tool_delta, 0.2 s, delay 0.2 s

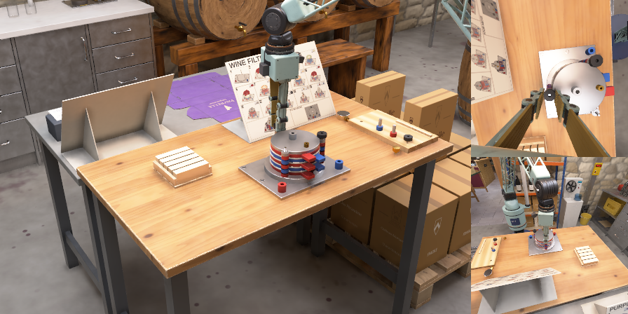R 123 771 1628, 0 100 0, 33 0 -94, 30. Camera 899, -1 48 88, 100 2 0

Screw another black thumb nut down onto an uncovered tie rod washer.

R502502500500500574490
